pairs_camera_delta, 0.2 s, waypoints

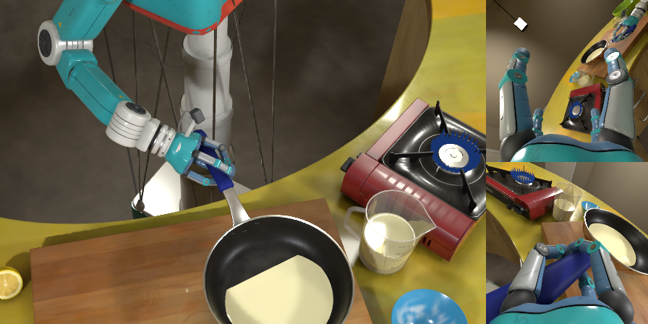R -28 21 1390, 89 44 13, -41 89 -18, 2, tips 0 -7 121, 12 0 120, 0 8 122, 5 0 118. L 311 -428 1467, -20 80 -56, -98 -19 8, 126, tips 0 73 123, 73 0 123, 0 -73 123, -73 0 123. Camera 1268, 4 -62 -78

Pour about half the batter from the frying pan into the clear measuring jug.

R: position x=+1 y=-2 z=-2 rotation rx=-3.4 ry=+0.8 rz=-0.9 grip=-2 thumb thumb_x=+0 thumb_y=+25 thumb_z=-20 index index_x=-32 index_y=+0 index_z=-27 middle middle_x=+0 middle_y=-37 middle_z=-37 ring ring_x=+29 ring_y=+0 ring_z=-32 | L: position x=+0 y=-1 z=+1 rotation rx=-0.1 ry=+0.0 rz=+0.0
